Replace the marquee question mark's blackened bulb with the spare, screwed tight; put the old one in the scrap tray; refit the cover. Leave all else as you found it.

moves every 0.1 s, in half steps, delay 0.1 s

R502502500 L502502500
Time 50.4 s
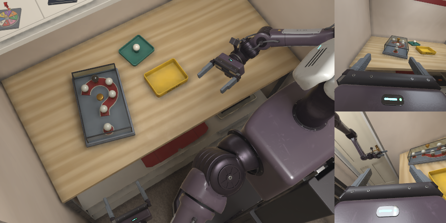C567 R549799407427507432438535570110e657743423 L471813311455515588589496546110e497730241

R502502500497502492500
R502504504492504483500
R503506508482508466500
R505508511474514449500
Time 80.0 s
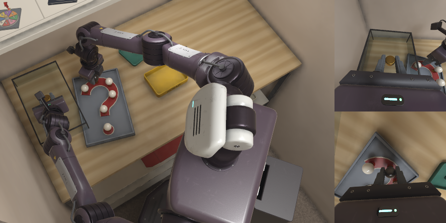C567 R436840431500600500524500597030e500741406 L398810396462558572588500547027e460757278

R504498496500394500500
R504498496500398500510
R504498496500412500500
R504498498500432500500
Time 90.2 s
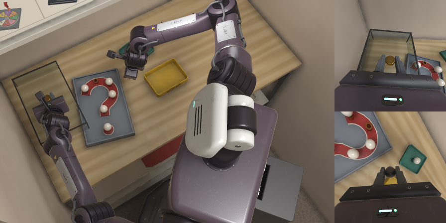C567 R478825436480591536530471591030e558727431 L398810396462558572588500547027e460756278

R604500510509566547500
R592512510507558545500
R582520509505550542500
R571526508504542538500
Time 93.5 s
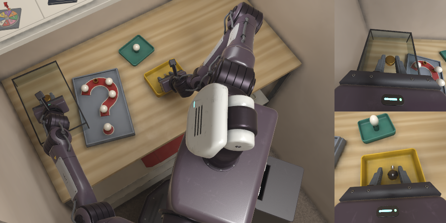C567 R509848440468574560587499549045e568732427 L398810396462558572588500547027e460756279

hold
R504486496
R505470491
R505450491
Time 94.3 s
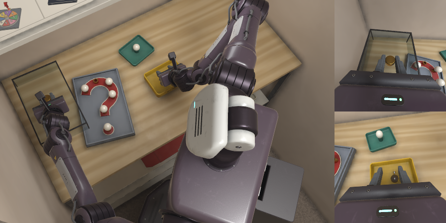C567 R506834442466572560587500549047e570722430 L398810396462558572588500547027e460756279

R428494575505498506500
R424496577505498508500
R426498573505498508500
R436500561505498506500
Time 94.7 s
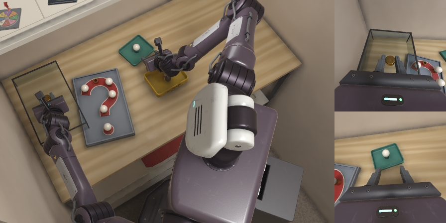C567 R490833459462568563586502551055e567724430 L398810396462558572588500547027e460756279

R451500548505498506500e476522499
R473502527
R491502509
hold
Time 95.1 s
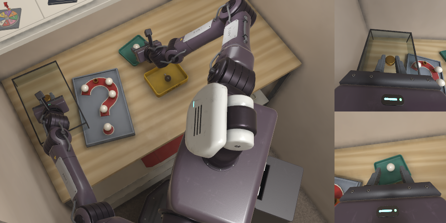C567 R481834469460566564586503552055e563729430 L398810396462558572588500547027e460757278

R502500498
hold
hold
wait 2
R496514504
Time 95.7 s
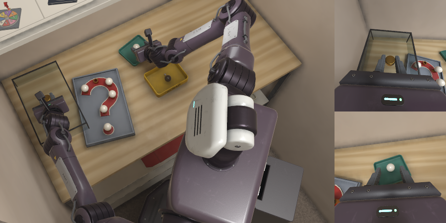C567 R481834469459566564586503552055e562730430 L398810396462558572588500547027e460757278

R491530511
R486540520
R483544524
R484536522
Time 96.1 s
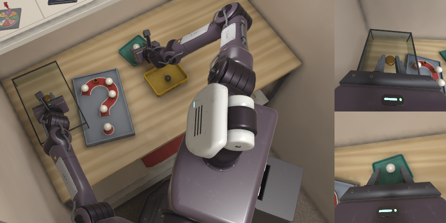C567 R478841473459566564586503552055e558738427 L398810396462558572588500547027e460757278

R490524515500500500471
R495512509
R498504502
hold
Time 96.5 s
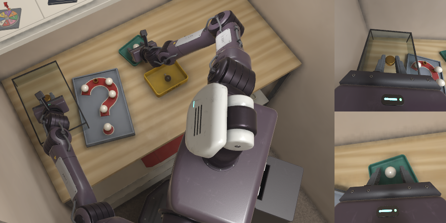C567 R476846476460566564586503552046e555741426 L398810396462558572588500547027e459757278

hold
hold
hold
hold
R502492498
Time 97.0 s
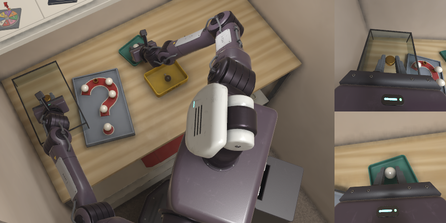C567 R476846476460566564586503552030e555741426 L398810396462558572588500547027e460757278

R502482498
R502466496
R499452492
R487448473500498500500
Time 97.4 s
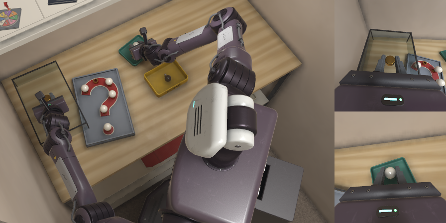C567 R476840476460566564586503552030e557738427 L398810396462558572588500547027e460757278

R473452453500496500500
R460466428500496500500
R450478411500494500500
R445484404500494500500
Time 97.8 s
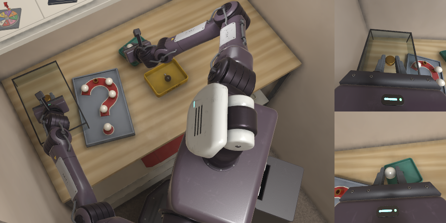C567 R468831464458566562584503554030e559733429 L398810396462558572588500547027e460757278

R443484404500494500500
R443486402500494500500
R445486404500494500500
R445486404500494502500
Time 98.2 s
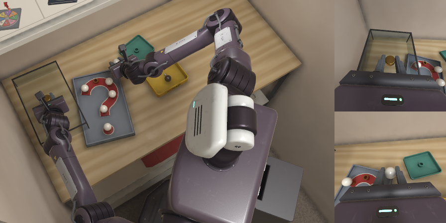C567 R455828443455566560582503558030e553739427 L398810396462558572588500547027e460757278

R447486407502494502500
R453488423
R465494444500496500500
R483500470
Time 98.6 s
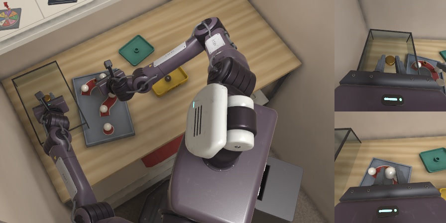C567 R444825426453565559579503561030e545746423 L398810396462558572588500547027e460757278

R493502489
L504498498
hold
hold
R495504509
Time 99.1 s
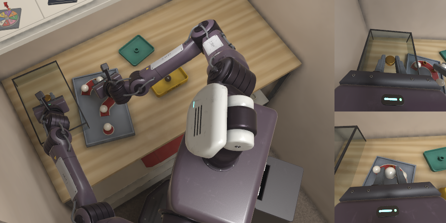C567 R442825423452566558579503562030e542748422 L398810396462558572588500547027e460757278

R484510520
R475518529
R470528536
R473534531
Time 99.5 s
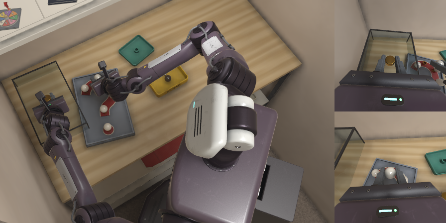C567 R438827428452566558579503562030e540749421 L398810396462558572588500547027e460757278

R484536520
R493532509
R498526502
R500520498
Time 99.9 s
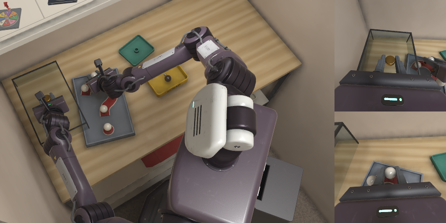C567 R434836433452566558579503562030e535753418 L398810396462558572588500547027e460757278

R502518500
R502514498
R504516498
R500510498
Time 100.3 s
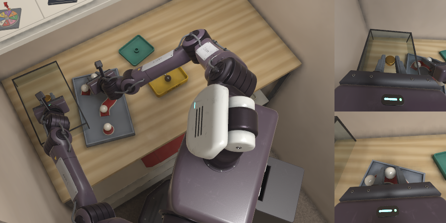C567 R434838433452565558579503561030e535753417 L399810396462558572588500547027e460757278

hold
hold
R500502498500500500500
hold
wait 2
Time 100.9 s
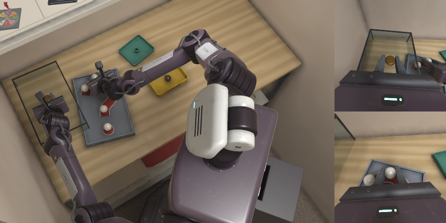C567 R434838433452565559579503561030e535753417 L398810396462558572588500547027e460757279

R502500498
hold
hold
hold
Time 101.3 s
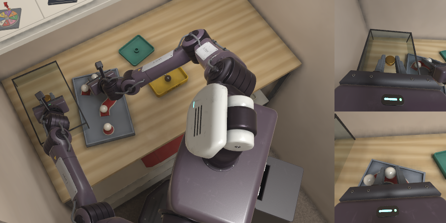C567 R434838433452565559579503561030e535753417 L398810396462558572588500547027e460757278

R502500498500500500511
hold
hold
hold
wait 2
